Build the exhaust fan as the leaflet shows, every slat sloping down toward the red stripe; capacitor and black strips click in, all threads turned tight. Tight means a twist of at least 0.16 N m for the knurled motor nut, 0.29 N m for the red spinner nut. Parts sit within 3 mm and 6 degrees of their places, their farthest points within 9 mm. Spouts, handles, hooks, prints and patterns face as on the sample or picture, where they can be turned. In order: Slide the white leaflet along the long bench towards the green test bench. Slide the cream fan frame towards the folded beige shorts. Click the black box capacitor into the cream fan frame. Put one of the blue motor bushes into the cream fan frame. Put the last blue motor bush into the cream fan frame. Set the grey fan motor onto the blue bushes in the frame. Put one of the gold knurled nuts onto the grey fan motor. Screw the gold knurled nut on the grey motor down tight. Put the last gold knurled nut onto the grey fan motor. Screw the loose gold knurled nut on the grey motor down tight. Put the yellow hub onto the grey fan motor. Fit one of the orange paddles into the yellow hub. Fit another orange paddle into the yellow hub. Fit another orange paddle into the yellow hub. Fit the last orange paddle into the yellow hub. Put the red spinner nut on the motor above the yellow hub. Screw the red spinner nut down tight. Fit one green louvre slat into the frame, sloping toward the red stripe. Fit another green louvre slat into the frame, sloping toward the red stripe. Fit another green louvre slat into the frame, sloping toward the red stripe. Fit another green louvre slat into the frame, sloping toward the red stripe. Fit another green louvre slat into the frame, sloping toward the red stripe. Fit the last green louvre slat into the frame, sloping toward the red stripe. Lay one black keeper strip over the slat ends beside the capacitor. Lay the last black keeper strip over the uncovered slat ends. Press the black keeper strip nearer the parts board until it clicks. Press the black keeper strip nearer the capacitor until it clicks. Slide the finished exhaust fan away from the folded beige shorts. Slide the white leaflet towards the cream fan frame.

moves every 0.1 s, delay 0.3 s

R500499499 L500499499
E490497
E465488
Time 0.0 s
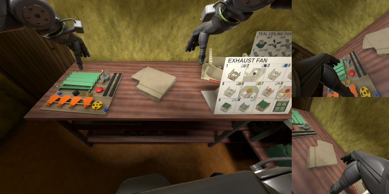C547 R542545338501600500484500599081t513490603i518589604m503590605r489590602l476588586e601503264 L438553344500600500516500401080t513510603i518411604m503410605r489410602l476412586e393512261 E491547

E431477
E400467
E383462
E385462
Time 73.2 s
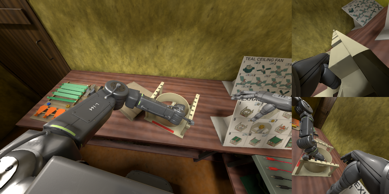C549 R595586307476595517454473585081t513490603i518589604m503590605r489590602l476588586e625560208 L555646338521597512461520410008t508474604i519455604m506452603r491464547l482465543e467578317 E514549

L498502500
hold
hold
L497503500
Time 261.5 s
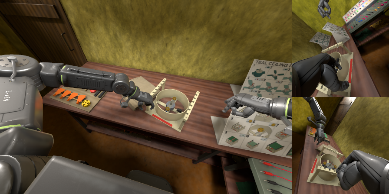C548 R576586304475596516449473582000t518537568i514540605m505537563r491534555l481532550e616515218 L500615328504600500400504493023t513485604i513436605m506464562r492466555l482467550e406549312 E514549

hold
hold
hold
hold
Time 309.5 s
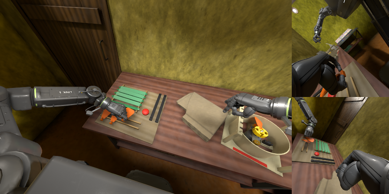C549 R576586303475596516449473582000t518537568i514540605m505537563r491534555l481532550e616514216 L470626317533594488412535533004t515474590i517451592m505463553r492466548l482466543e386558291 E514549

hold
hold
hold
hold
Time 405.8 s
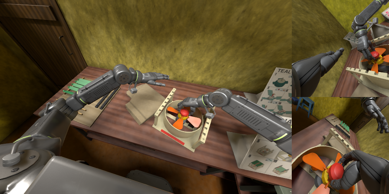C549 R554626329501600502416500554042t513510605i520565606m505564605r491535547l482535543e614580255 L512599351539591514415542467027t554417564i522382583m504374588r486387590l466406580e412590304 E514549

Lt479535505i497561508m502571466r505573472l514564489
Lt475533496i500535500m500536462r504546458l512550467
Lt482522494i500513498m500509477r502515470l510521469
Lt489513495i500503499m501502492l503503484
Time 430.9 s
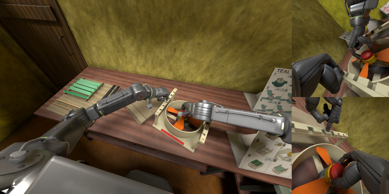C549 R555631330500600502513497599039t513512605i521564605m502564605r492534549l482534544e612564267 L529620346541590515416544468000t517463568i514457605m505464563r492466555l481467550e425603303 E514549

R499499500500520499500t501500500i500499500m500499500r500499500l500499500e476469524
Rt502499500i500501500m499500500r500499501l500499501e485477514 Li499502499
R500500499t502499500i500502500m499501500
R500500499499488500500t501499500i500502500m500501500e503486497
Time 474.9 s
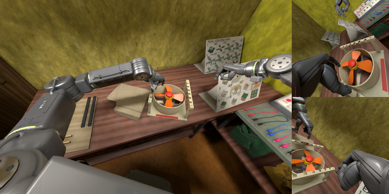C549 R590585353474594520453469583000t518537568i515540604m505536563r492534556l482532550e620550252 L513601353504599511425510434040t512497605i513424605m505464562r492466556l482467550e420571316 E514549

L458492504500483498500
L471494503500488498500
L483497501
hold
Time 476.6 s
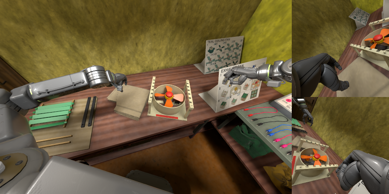C549 R597585343473595515444472578000t518537568i515540604m505536563r492534556l482532550e623552246 L465602352506598518467519407021t512485605i513438605m505464562r492466556l482467550e386565290 E514549

L427521480504491499500i500497501m500500501r500500501e485465445
L428521480504491500500r500500501l500500501e489470448
L428521480504491500500
L427521480505491500500
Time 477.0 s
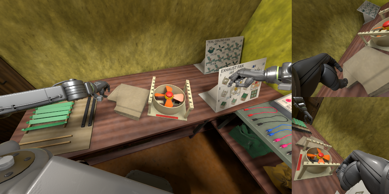C549 R600585339473595513440473575000t518537568i515540604m505536563r492534556l482532550e624553244 L445608348506597522476523406012t513479604i513445604m505464561r492466555l482467549e375555269 E514549

L427521480505491500500
R500500499500499500500 L427521479504491500500
L428521479504491500500
L427522479504491500500
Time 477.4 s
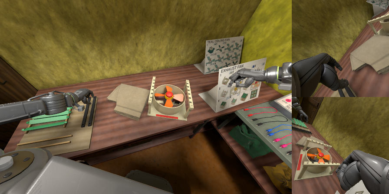C549 R600585339473595513440473575000t518537568i515540604m505536563r492534556l482532550e624553244 L418616342504596529487529405017t512482604i513440605m505464563r492466556l482467550e372546253 E514549

L428522480504491500500
L428522480504491500500
L428522480504490501500
L428522480505490501500
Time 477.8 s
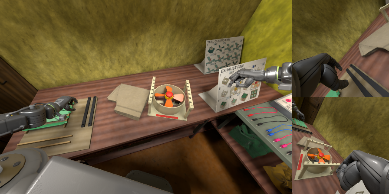C549 R600586339473595513440473575000t518537568i515540604m505536563r492534556l482532550e624553244 L397621336502594533495533406017t512482605i513440605m505464563r492466556l482467550e372547240 E514549

L430522480505491501500
L434521481504491501500
L442520484503492500500
L452519488503494501500
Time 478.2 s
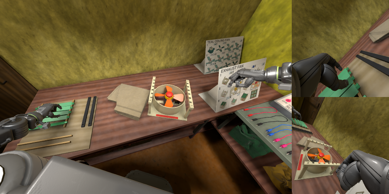C549 R600586339473595513440473575000t518537568i515540604m505536563r492534556l482532550e624553245 L370629330497592539506539408017t512482605i513440605m505464563r492466556l482467550e374559228 E514549

L468518494502496501500
L482515500
L492510502
L497505501500499500500
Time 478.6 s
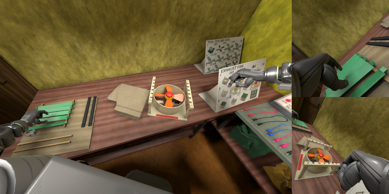C549 R600586340473595513440473575000t518537568i515540604m505536563r492534556l482532550e624553245 L350636325494590542514543411017t512482605i513440605m505464563r492466556l482467550e377573224 E514549

hold
hold
hold
hold
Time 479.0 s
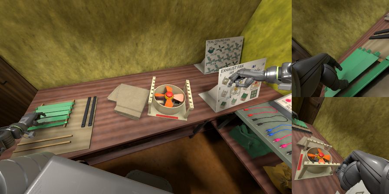C549 R600586339473595513440473575000t518537568i515540604m505536563r492534556l482532550e624553245 L345640325492590543515544411017t512482605i513440605m505464563r492466556l482467550e378578226 E514549

hold
hold
hold
L501498499
L502498499
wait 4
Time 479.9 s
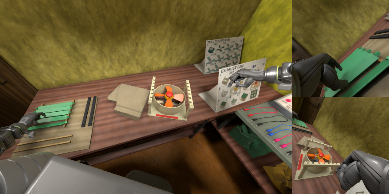C549 R600586339473595513440473575000t518537568i515540604m505536563r492534556l482532550e624553245 L345640325492590543516543411017t512482605i513440605m505464563r492466556l482467550e378578226 E514549

L498505501
L497510504
L497514506
L497515507
L498514506
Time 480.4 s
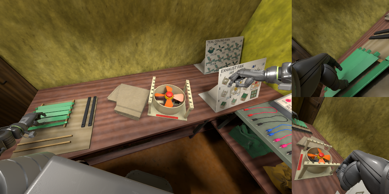C549 R600586339473595513440473575000t518537568i515540604m505536563r492534556l482532550e624553245 L346640325492590543516543411017t512482605i513440605m505464563r492466556l482467550e378578226 E514549

L499512505
L499507503500501500500
hold
hold
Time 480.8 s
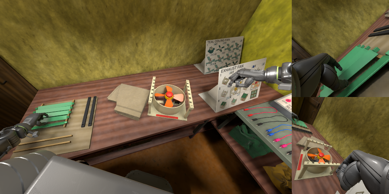C549 R600586339473595513440473575000t518537568i515540604m505536563r492534556l482532550e624553245 L345645327492590543516544411017t512482605i513440605m505464563r492466556l482467550e379583229 E514549

hold
hold
L500501500
L499502500t500497500i499503500
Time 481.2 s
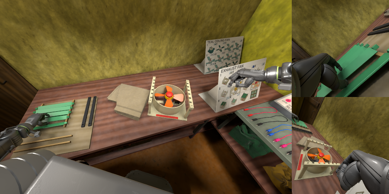C549 R600586339473595513440473575000t518537568i515540604m505536563r492534556l482532550e624553245 L344647329493590543515543411017t512482605i513440605m505464563r492466556l482467550e379584231 E514549

Lt500494500i500505500
Li500506500
Lt500498499i500503499
Lt501494498i501507498m500500498r500500499l500500499
Lt501493498i502509497m500500497r500500497l500500498
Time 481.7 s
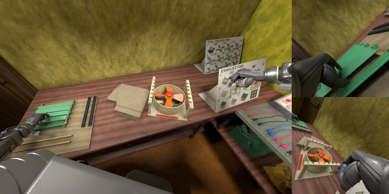C549 R600586339473595513440473575000t518537568i515540604m505536563r492534556l482532550e624553245 L344648329493590543515543411014t512479605i512442606m505464563r492466556l482467550e380585231 E514549

Li501508498l501500498
Lm500500497r500500498l501500498
Lt500492499m500500497r500500498l501500498
Lr500500498l500500498
Lm500500497r500500498l500500498
L500496500
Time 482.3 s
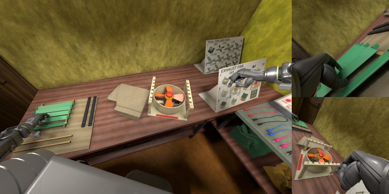C549 R600586339473595513440473575000t518537568i515540604m505536563r492534556l482532550e624553245 L344648329493590543515543411013t513479604i513443605m506464560r492466553l483467548e380585231 E514549

L501490500m500500498r500499498l500499499
L504486501
L509484501
L518484504
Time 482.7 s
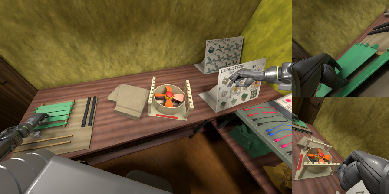C549 R600586339473595513440473575000t518537568i515540604m505536563r492534556l482532550e624553245 L344648329493590543515543411013t513479605i513443605m506463556r492466551l482467546e379585231 E514549

L528485507500501500500m500499499r499499499l500499499
L540484512500502500500
L553483515500503500500
L563482518500503499500
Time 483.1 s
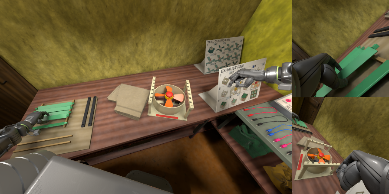C549 R600586339473595513440473575000t518537568i515540604m505536563r492534556l482532550e624553245 L346643330493590543515543411013t513479605i512443605m506464555r492466549l482466545e378580230 E514549

L568481519499503499500
L571481520499503499500e490473524
L572481520499504500500e491475531
Re499495500 L572480521
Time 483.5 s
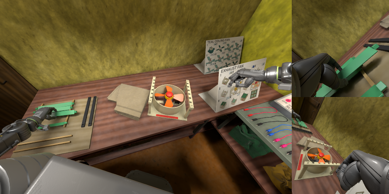C549 R600586339473595513440473575000t518537568i515540604m505536563r492534556l482532550e624553245 L361638334493590543513543411013t512479605i512443605m506463554r491465548l482465544e376573230 E514549

L572480520500503499500e495482541
L571480520500503499500e497480549
L572480520499504499500e500483553
L572481520499504500500
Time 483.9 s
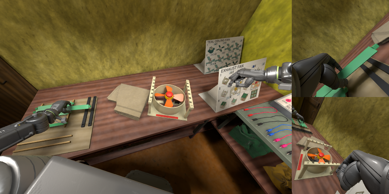C549 R600585339473595513440473575000t518537568i515540604m505536563r492534556l482532550e624552245 L384632341495591542510542410013t512479605i512443605m506463554r491465548l482465544e373565239 E514549

L572481520499504500500
L572481520500504500500
L572480520500504499500
L572480520
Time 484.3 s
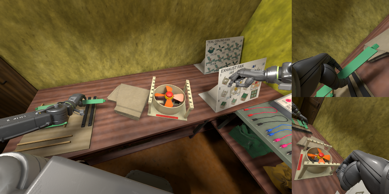C549 R600585339473595513440473575000t518537568i515540604m505536563r492534556l482532550e624551244 L408626348497591541507542409013t512479605i512443605m506463554r491465548l482465544e372559255 E514549

L571480520499503500500
L571479520499503500500
L571480520499504500500e541491565
L571480520500504500500
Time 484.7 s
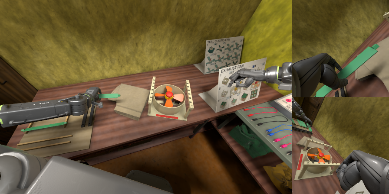C549 R600585339473595513440473575000t518537568i515540604m505536563r492534556l482532550e624551244 L428620354498591541504541409013t512479605i512443605m506463554r491465548l482465544e377558274 E514549

L571479520500504500500
L571479520500503500500e555486553
L572479520500503500500e560484549
L571479520500503500500e562484543
